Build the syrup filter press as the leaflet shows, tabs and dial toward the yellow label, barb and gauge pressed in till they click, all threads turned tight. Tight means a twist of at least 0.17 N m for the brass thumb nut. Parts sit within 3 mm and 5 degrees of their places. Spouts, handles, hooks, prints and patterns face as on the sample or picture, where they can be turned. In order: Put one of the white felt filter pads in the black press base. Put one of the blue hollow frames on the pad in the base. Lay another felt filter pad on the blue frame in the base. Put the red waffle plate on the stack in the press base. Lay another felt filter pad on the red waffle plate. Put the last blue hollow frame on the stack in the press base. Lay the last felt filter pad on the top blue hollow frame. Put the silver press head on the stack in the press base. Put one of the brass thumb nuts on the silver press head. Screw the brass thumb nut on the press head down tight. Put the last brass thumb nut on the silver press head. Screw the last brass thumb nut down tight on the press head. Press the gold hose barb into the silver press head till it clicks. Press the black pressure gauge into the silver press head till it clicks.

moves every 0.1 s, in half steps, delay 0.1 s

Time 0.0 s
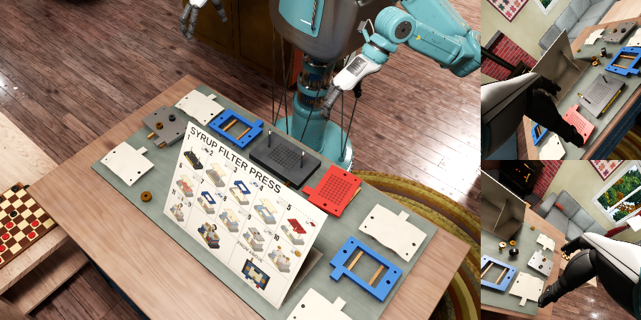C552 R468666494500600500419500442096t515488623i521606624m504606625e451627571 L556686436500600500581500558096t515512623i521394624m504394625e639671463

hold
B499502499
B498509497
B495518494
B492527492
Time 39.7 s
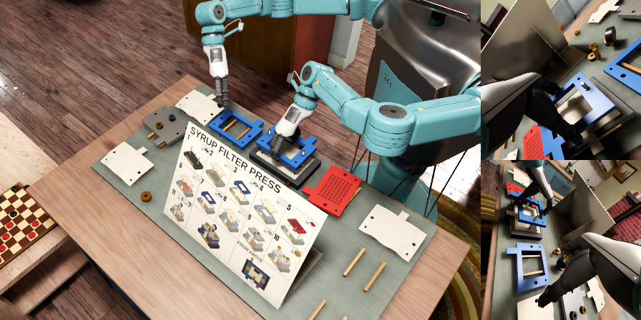C552 R477712480500600500507500400096t515488623i521606624m504606625e523683549 L523730438503600500566498575094t515510624i522401625m505401625e570664393

L500532500
L500528500
L500522500
L500516500t501465504
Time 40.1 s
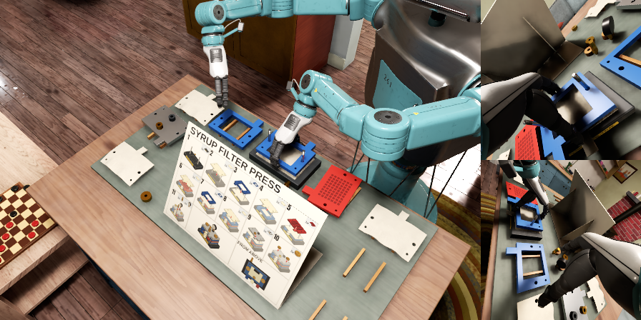C552 R477712480500600500507500400096t515488623i521606624m504606625e523683548 L523737438503600500566498575094t516510624i521401625m504401625e570669394

L500508500t500483503i500510501m500507500
Lt500501500i500501500m500501500
L500500500i500499500m500499500
Lt500501500i500498500m500498500
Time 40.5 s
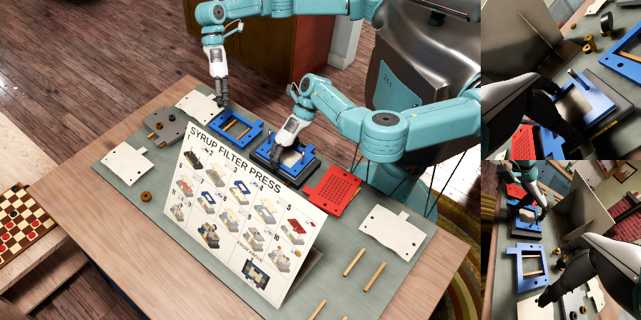C552 R477712480500600500507500400096t515488623i521606624m504606625e523683548 L523739438503600500566498575096t516511623i521401624m504400625e570670394

Lt500501500i500498500m500498500
Lt500502499i500498500m500497500
Lt500508496i500491497m500492498
Lt500506496
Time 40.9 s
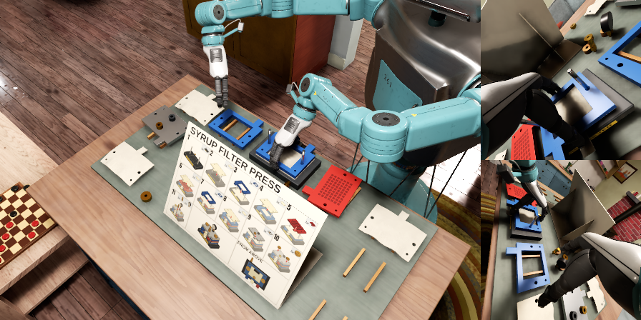C552 R477712480500600500507500400096t515488623i521606624m504606625e523683549 L523739438503600500566498575096t516514622i521397624m504397625e570670394

Lt499502498i500495498
Lt500498501
Lt499497502
hold
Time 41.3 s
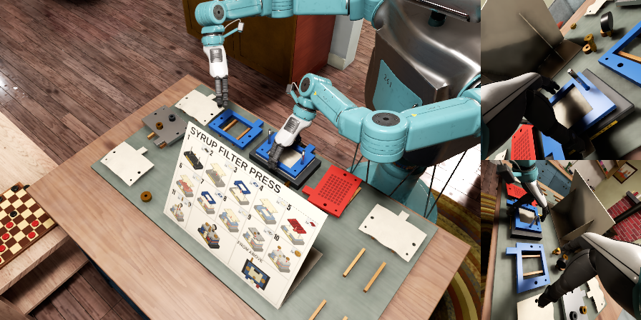C552 R477712480500600500507500400096t515488623i521606624m504606625e523683548 L523739438503600500566498575096t515518620i521390622m504391623e570670394

Lt500499500
hold
hold
L500484500
L500470500
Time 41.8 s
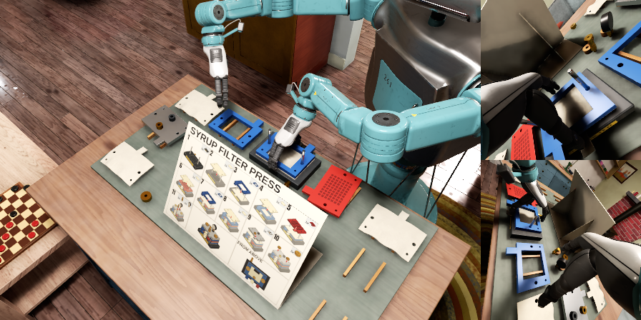C552 R477712480500600500507500400096t515488623i521606624m504606625e523683548 L523739438503600500566498575096t515516621i521390622m504391623e570670394

L502468498500504500500e504474492
L504472494500510500500
L508472488500524500500
L515470481500536500500
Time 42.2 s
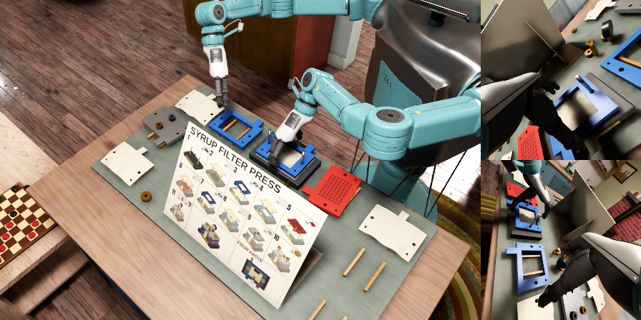C552 R477713480500600500507500400096t515488623i521606624m504606625e523683549 L524733438503600500569498573096t515516621i521390622m504391623e570666392

L519464469500550502500
L521458461500560502500
L520454455502566500500e570468409
L516454451502568500500e579472411
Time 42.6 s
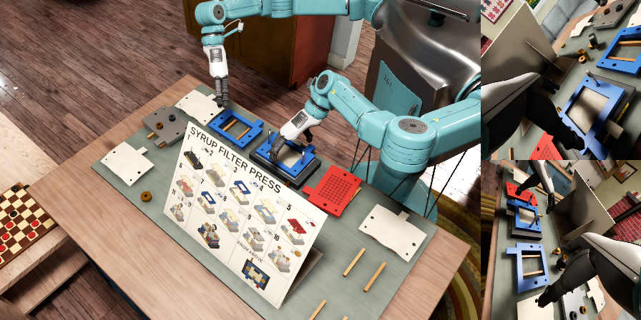C552 R477712480500600500507500400096t515488623i521606624m504606625e523683549 L527726432501600499589499546096t515516621i521390622m504391623e578660378

L510452444500568500500
L506454440500568500500
L500454438500568500500
L495456434500568500500
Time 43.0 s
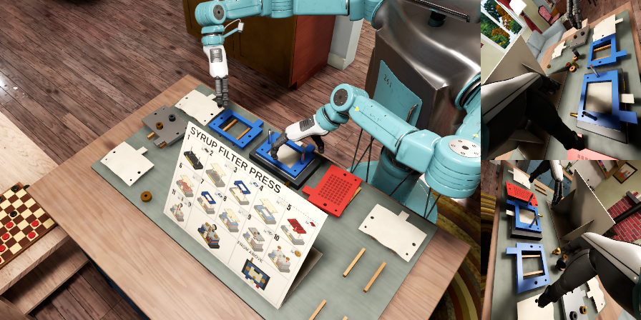C552 R477712480500600500507500400096t515488623i521606624m504606625e523683549 L530716421501600499600499499096t515516621i521390622m504391623e596656361

L491458432500568500500
L491462434500566500500
L490466438500562500500
L492472444500558500500
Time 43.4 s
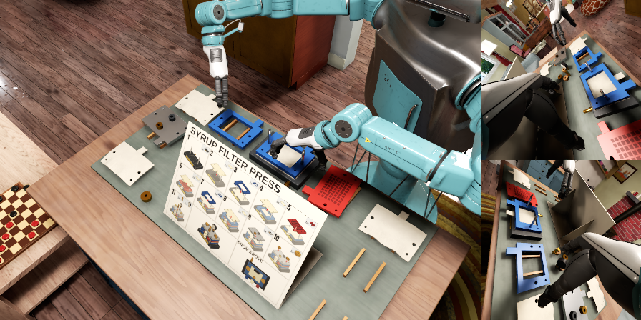C552 R477712480500600500507500400096t515488623i521606624m504606625e523683549 L528707407500600499588499453096t515516621i521390622m504391623e608659353

L494476454500550500500
L497482464500538500500
L499486476500526500500
L499492484500516500500
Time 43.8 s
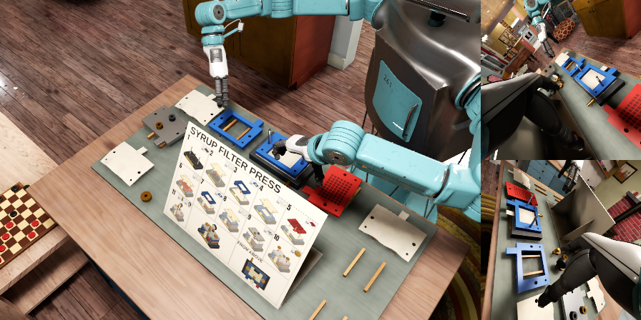C552 R477712480500600500507500400096t515488623i521606624m504606625e523683549 L527702397500600500567500425096t515516621i521390622m504391623e607663352

hold
L500498498
hold
L500500500500500500500
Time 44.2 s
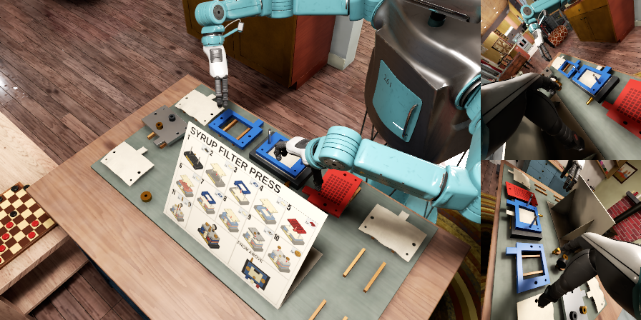C552 R477712480500600500507500400096t515488623i521606624m504606625e523683549 L527701395500600500561500421096t515516621i521390622m504391623e606663352

hold
hold
hold
B500499501
B498495508
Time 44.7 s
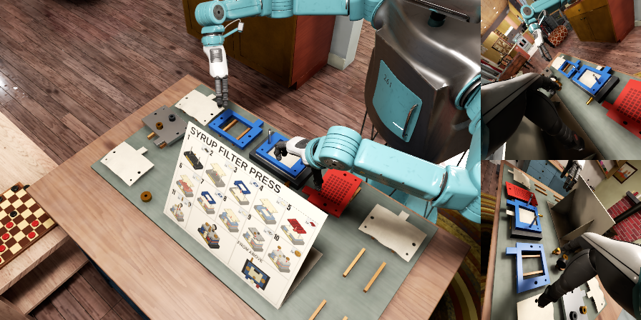C552 R477712480500600500507500400096t515488623i521606624m504606625e523683549 L527701395500600500561500421096t515516621i521390622m504391623e606663352

B494489522
B489481537
B486474550
B483468561
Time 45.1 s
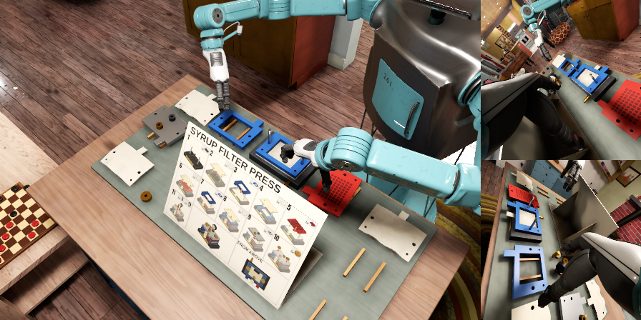C552 R478713475500600500514500401096t515488623i521606624m504606625e520683546 L533701393500600500566500425096t515516621i521390622m504391623e615663356

B482464568
B481463570
B482464569
B483466565
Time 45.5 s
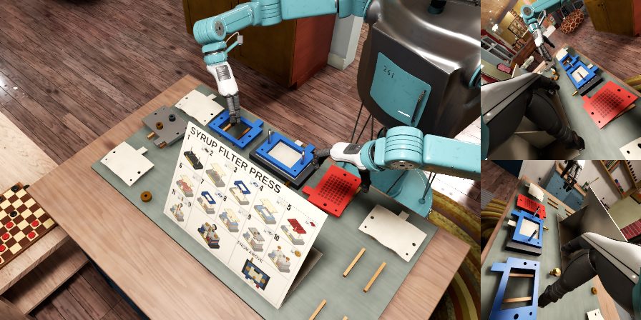C552 R484712460500600500533500406096t515488623i521606624m504606625e511683538 L554701390500600500579500439096t515516621i521390622m504391623e642663370

B485470558
B487476547
B491483533
B495491517
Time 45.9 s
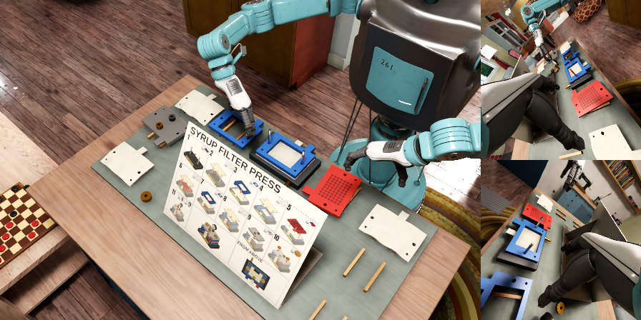C552 R492712447500600500549500413096t515488623i521606624m504606625e504683529 L573701391500600500589500454096t515516621i521390622m504391623e663663387

hold
hold
hold
hold
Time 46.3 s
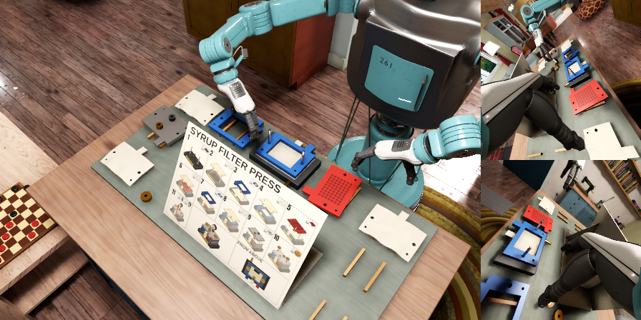C552 R493712445500600500552500414096t515488623i521606624m504606625e503683527 L576701392500600500590500457096t515516621i521390622m504391623e666663390

hold
R493506514500498500500t500502501i500498501m500497500
R485512531498496502500t500508501i500492501m500492500
R474522557496492504500t500511501i500489501m500488500
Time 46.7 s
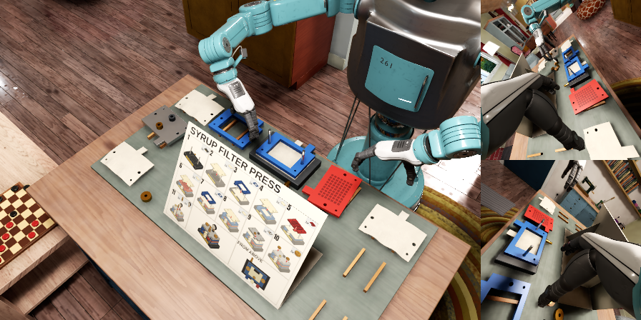C552 R492713447500600500552500415096t515489623i521604625m504605625e503683528 L576701392500600500590500457096t515516621i521390622m504391623e666663390

R465528577496490504500t500512500i500487500m500488500
R456536592496488506500t500512500i500489500m500488500
R452540602496486506500t500512500i500489500m500488500
R450542608494486506500t500514500i500488500m500488500
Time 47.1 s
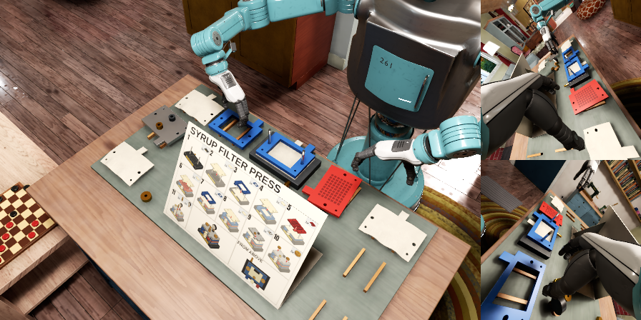C552 R484720463496600496559499419069t515505624i521588625m504589625e502686541 L576701392500600500590500457096t515516621i521390622m504391623e666663390

R450542608494486506500t500513500i500489500m500488500e507502578
R450542608496484506500t500511500i500489500m500488500
R450540606496484506500t500502500i500497500m500499500
R452540602494486506500t501514497i500489498m500495498
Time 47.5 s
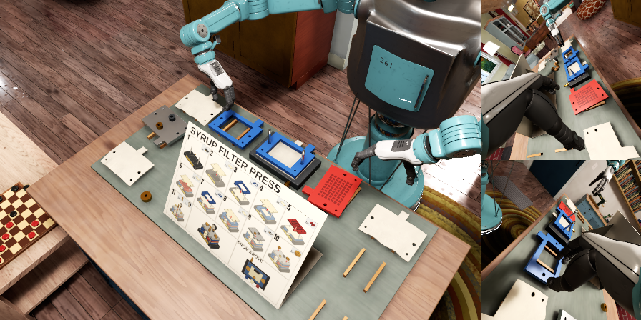C552 R474728486493599491567499426040t515519624i521574626m504574625e503688557 L576701392500600500590500457096t515516621i521390622m504391623e666663390

R454536594494488506500t500501500i500498500m500497500
R463530579496490504500t500503500i500497500m500498500
R472524561498492502500t501514497i500490498m500494499
R480518541500494502500t500499500i500501500m500499500
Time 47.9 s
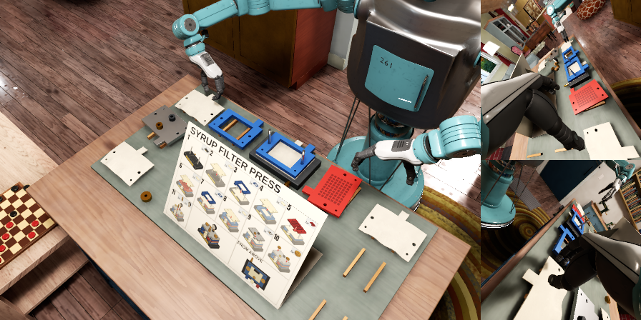C552 R465735503491599486573497432032t515524624i521570625m504572625e505688565 L576701392500600500590500457096t515516621i521390622m504391623e666663390

R487510526500496502500
R494504512t499491502
hold
hold
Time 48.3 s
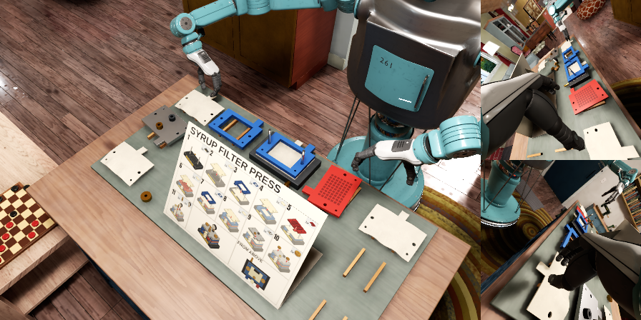C552 R462737508490598486575498434033t515523624i521571625m504571625e505689566 L576701392500600500590500457096t515516621i521390622m504391623e666663390

R500500500
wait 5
R502500500
hold
hold
hold
R510512508
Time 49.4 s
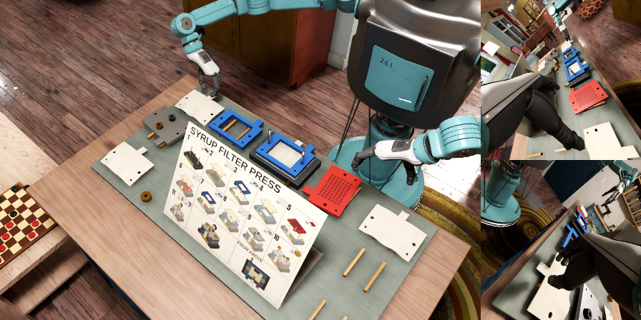C552 R463737508490598486575498434034t515522624i521571625m504571625e506688566 L576701392500600500590500457096t515516621i521390622m504391623e666663390

R517526519
R519536521
R513540515
R508536506
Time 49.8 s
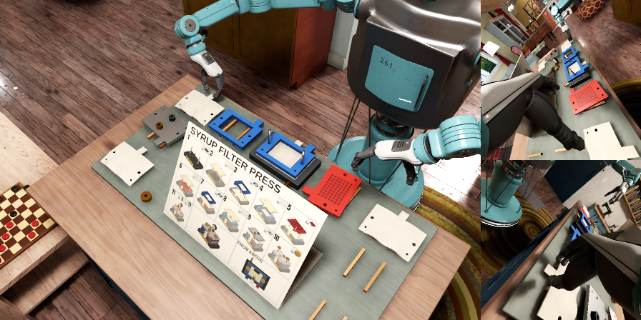C552 R465741511490598486575498434034t515522624i521571625m504571625e507689570 L576701392500600500590500457096t515516621i521390622m504391623e666663390

R502526504
R500514502
R500506500
hold
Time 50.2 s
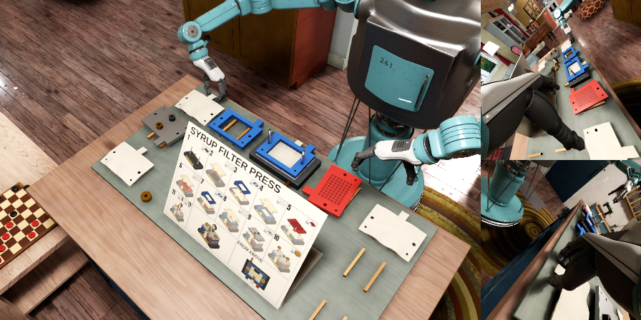C552 R466747512490598486575498434034t515522624i521571625m504571625e508690571 L576701392500600500590500457096t515516621i521390622m504391623e666663390

hold
R498500496t500503500i500499500
R494498494t501508499i500496500m500498500
Rt501513497i500493498m500497499
Rt501513497i500492498m500495499
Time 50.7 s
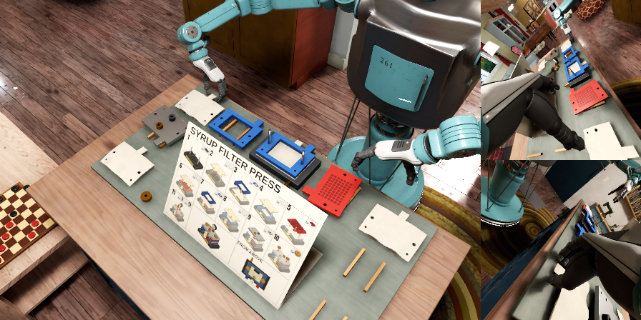C552 R466747512490598486575498434030t515525624i521570625m504571625e507691570 L576701392500600500590500457096t515516621i521390622m504391623e666663390

Rt499496501i500502501m500501501
Ri500504501m500497501
Rm500497501
Ri500502500m500495500
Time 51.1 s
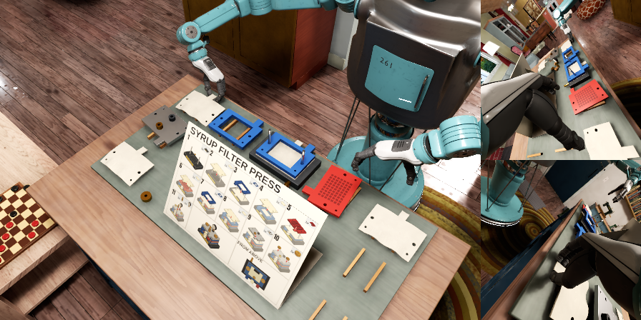C552 R466747511490598486575498434025t515528624i521568625m504568625e507691570 L576701392500600500590500457096t515516621i521390622m504391623e666663390

Rm500495500
Rm500495500
R498500500m500495500
Rm500494500
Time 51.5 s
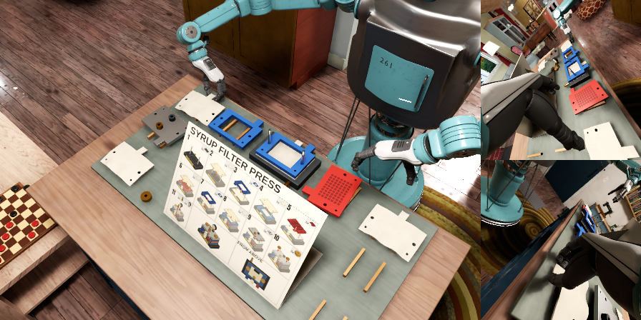C552 R466747511490598486575498434026t515525624i521570625m504562626e507691570 L576701392500600500590500457096t515516621i521390622m504391623e666663390

Rt501505499i500499500m500499499
Rt501510498i500495499m500499498
Rt501515497i500492499m500498498
Rt500512497m500496498
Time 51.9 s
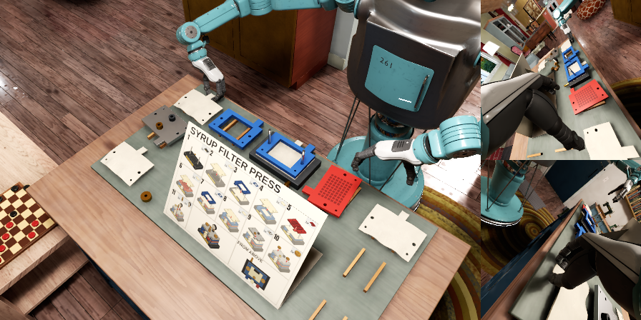C552 R465747511490598486575498434022t515527624i521568625m504561625e507691570 L576701392500600500590500457096t515516621i521390622m504391623e666663390

R500490500i500495499m500492498
R500476500t499509498m501490497
R500456500
R500442500t500510497
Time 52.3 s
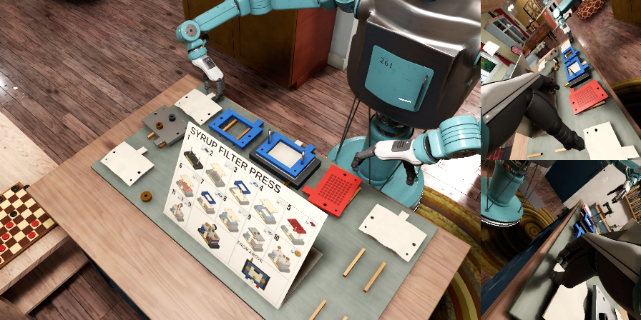C552 R465745511490598486575498434017t516530624i521564624m504562626e507690570 L576701392500600500590500457096t515516621i521390622m504391623e666663390

R500426500
R500408500
R502398496498500502500
R506398490494500506500
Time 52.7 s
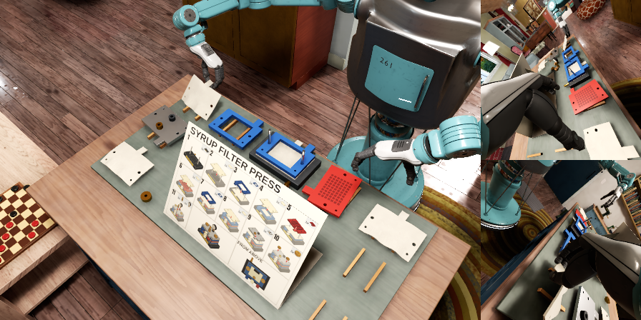C552 R465729511490598486575498434017t516530624i521563624m505561626e507686571 L576701392500600500590500457096t515516621i521390622m504391623e666663390

R517416471485500513500
R532446447477500521500t498511497
R551480422473500525500
R570502403469500527500
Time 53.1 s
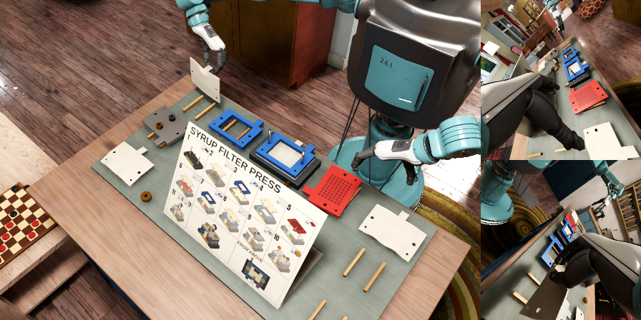C552 R468712505481595477575499434017t516530624i521563624m505561626e508681575 L576701392500600500590500457096t515516621i521390622m504391623e666663390

R584512393471500525500e513492527
R590512391477500519500e502500504
R592508393481500515500
R596506396484498511500
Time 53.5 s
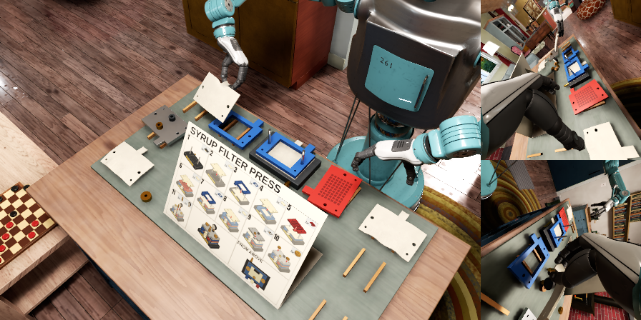C552 R484713484465585461575500433017t516530624i521563624m505561626e510680580 L576701392500600500590500457096t515516621i521390622m504391623e666663390

R600502398488498510500
R602500400490498508500
R600502404490500508500
R597510410490500508500
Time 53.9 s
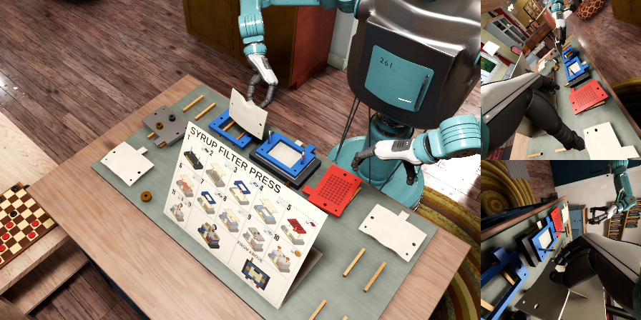C552 R504713462459578453575500434017t516530624i521563624m505561626e506687569 L576701392500600500590500457096t515516621i521390622m504391623e666663390

R587516421490500510500
R570522437490500510500
R550522456492500506500t497510497m500491496
R531516475494500504500
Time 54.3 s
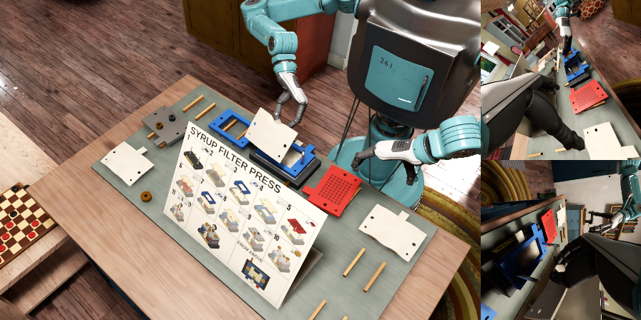C552 R522716446454572448575500434017t516530624i521563624m505561626e505696551 L576701392500600500590500457096t515516621i521390622m504391623e666663390

R517508487
hold
R502502498
R500502500
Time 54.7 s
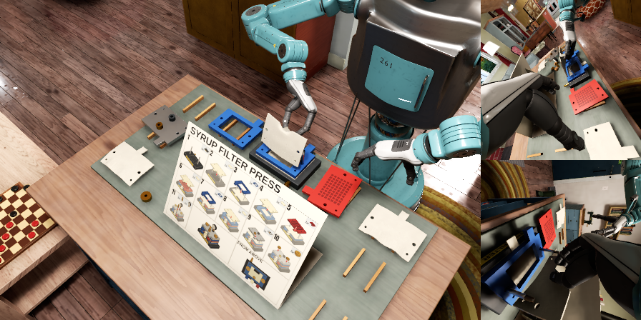C552 R526718442453570446575500434017t515530624i521563624m504561626e505700547 L576701392500600500590500457096t515516621i521390622m504391623e666663390

hold
hold
hold
R502500502500492502500
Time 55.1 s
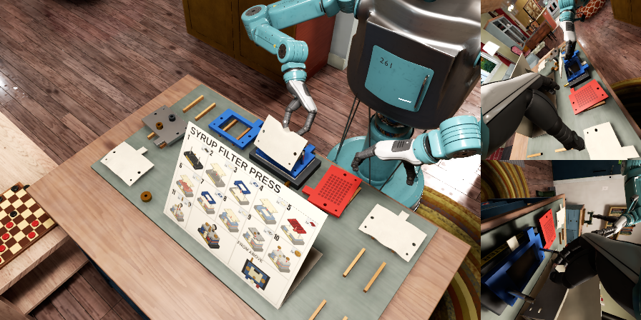C552 R526718442453570446575500434017t515530624i521563624m504561626e505700547 L576701392500600500590500457096t515516621i521390622m504391623e666663390

R506502506500484502500
R512506512500488500500
R517510517
R519516521
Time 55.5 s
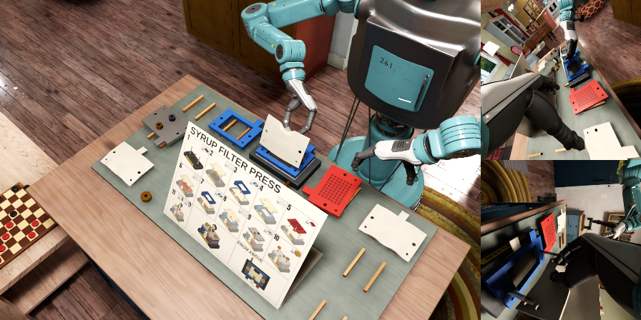C552 R528719443456569443579500439017t515530624i521563624m504561626e505699549 L576701392500600500590500457096t515516621i521390622m504391623e666663390

R519516523
R517518521
R515518517
R512520512
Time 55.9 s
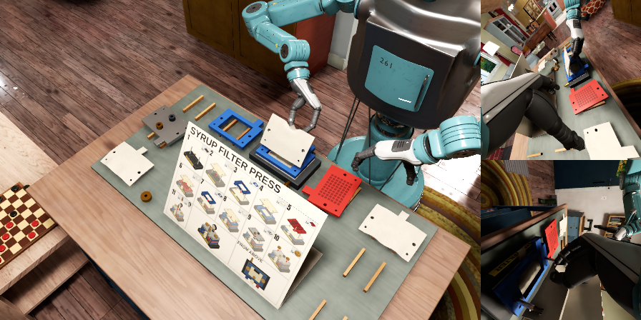C552 R532722447456569443580500439017t515530624i521563624m504561626e506700553 L576701392500600500590500457096t515516621i521390622m504391623e666663390

R510520510
R506520510
R502518508
R502512502
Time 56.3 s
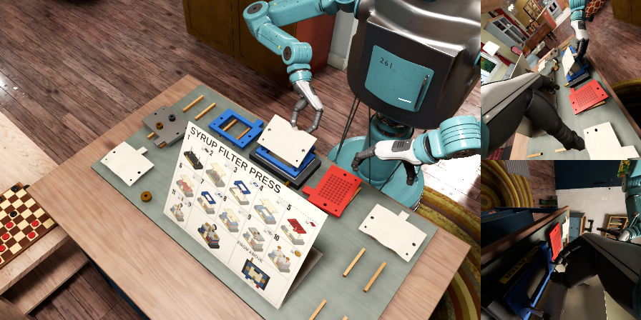C552 R534726450456570443580500439017t515530624i521563624m504561626e507702555 L576701392500600500590500457096t515516621i521390622m504391623e666663390

R504506496
R500504496
R494504500
R496504500
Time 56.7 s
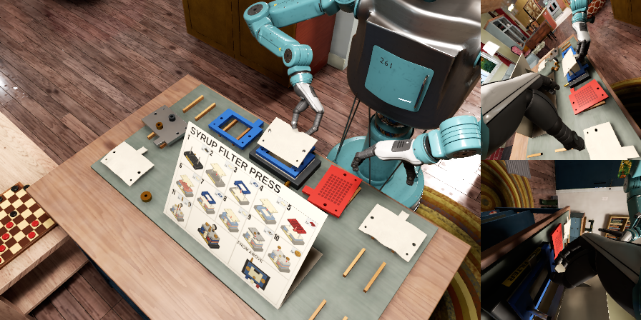C552 R534728450456570443580500439017t514530624i521563624m504561626e507703555 L576701392500600500590500457096t515516621i521390622m504391623e666663390

R502504496
R502506496t500510498
R500508500
R500510502
